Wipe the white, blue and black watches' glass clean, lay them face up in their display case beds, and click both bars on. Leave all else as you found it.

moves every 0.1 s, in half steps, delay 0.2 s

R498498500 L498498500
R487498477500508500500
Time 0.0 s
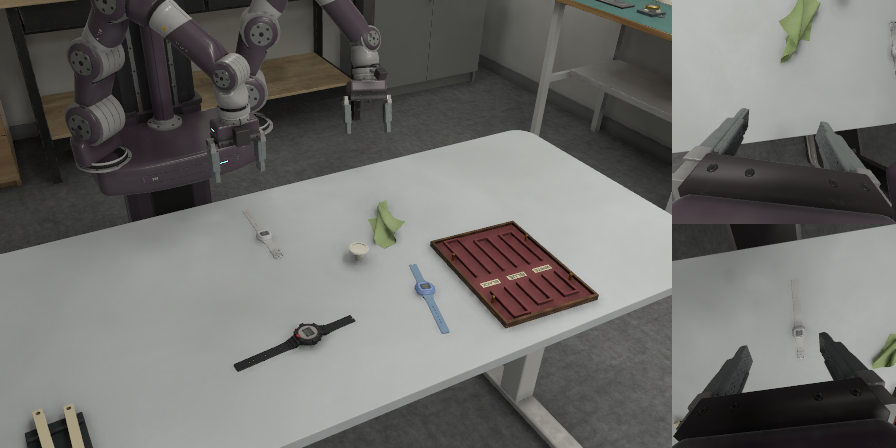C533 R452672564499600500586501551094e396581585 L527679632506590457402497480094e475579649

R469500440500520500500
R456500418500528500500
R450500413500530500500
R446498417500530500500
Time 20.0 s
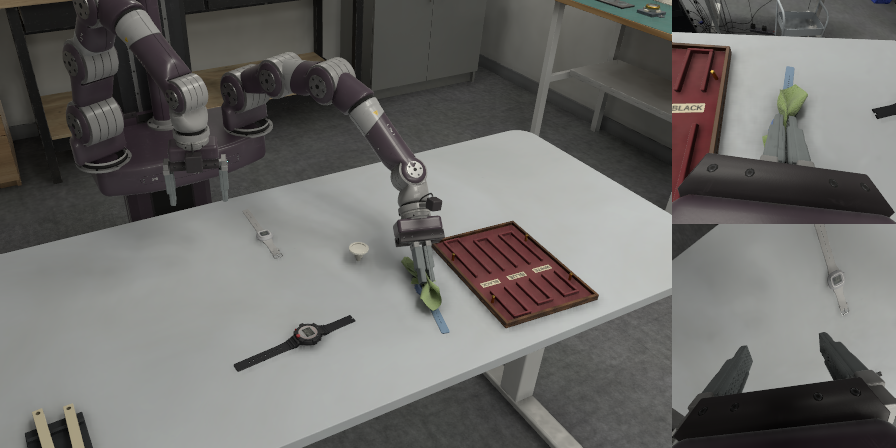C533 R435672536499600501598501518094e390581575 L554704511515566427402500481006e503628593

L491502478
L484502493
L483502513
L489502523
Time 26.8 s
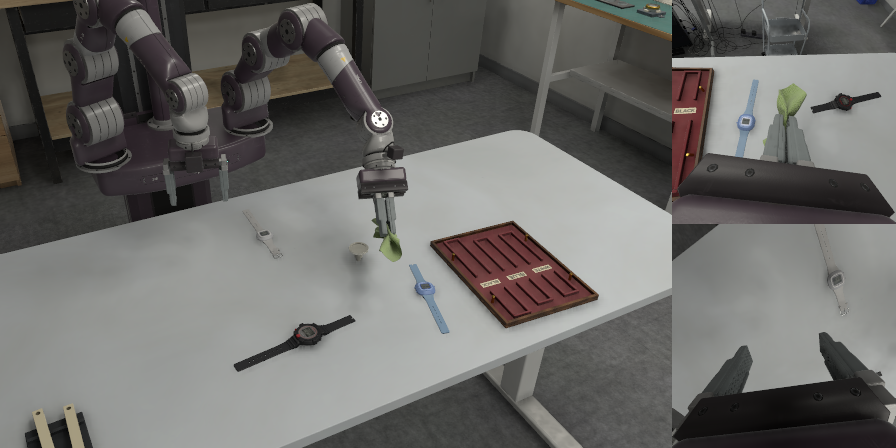C533 R435672536499600500598501518094e390581575 L531677514510567426401500487006e487601601

L404496451498520502500
R498498502 L404496451498520500500
L402496451498520500500
L402500451500520500500
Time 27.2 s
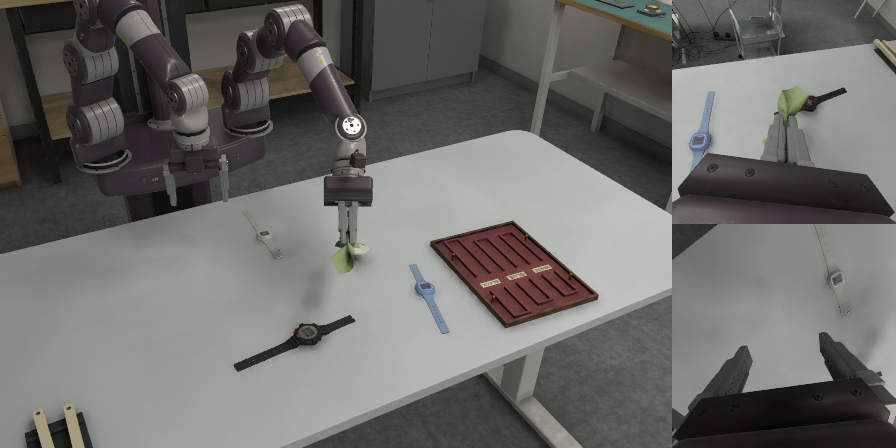C533 R436672536499600501598501518094e390581575 L510676503499566425400500501006e480600596

L406506453500520500500
L414520455498520500500
L440550469498514502500
L467574486498508502500
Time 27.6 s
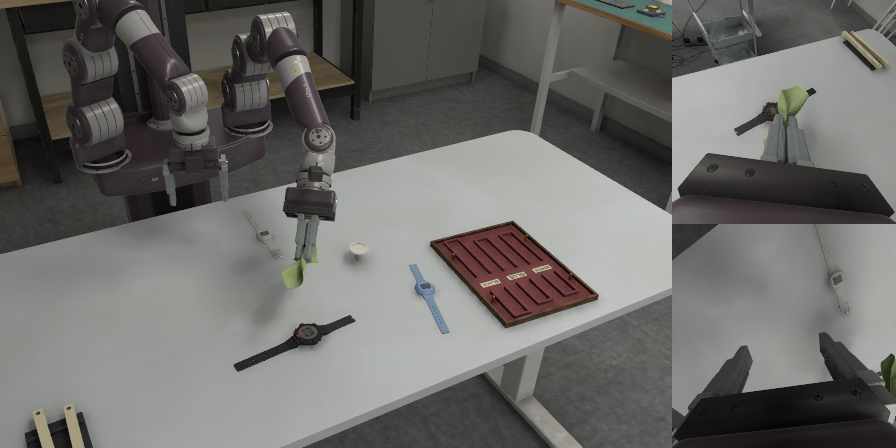C533 R435672536499600500598501518094e390581575 L489677492488566426401500516006e473602590

L488552497
L498518502
hold
hold
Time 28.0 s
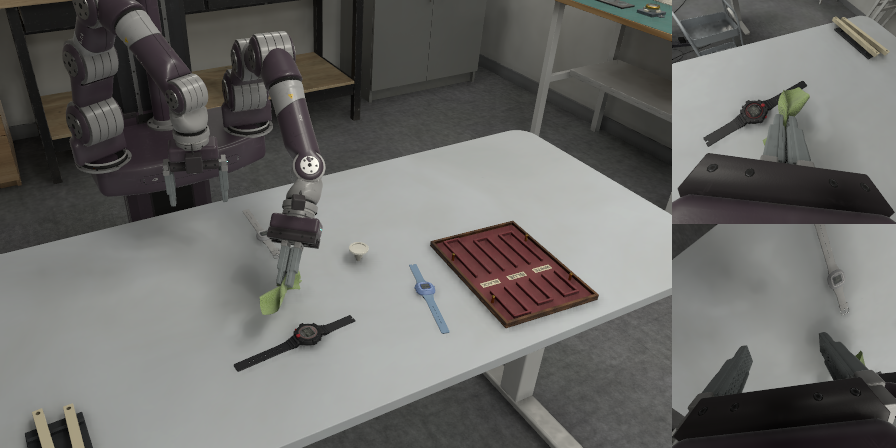C533 R436672536499600501598501518094e390581575 L483689489483565426402500522006e472610583

hold
hold
hold
L502500502
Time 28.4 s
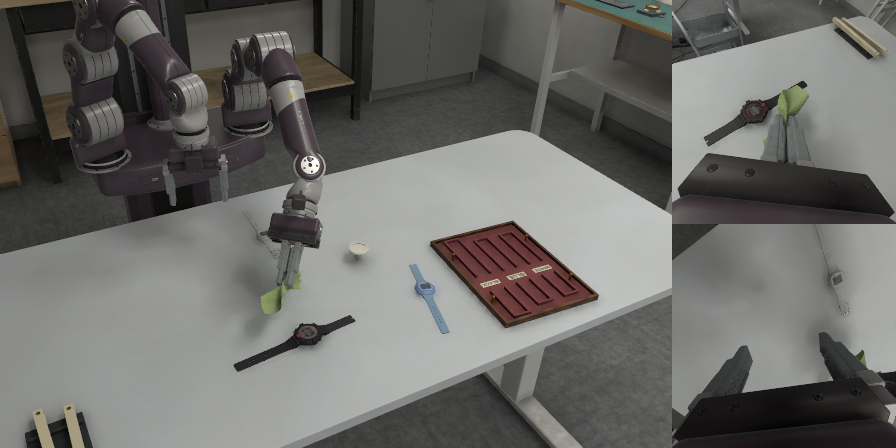C533 R435672536499600501598501518094e390581575 L483689489483565426402500522006e472610583

hold
hold
hold
hold
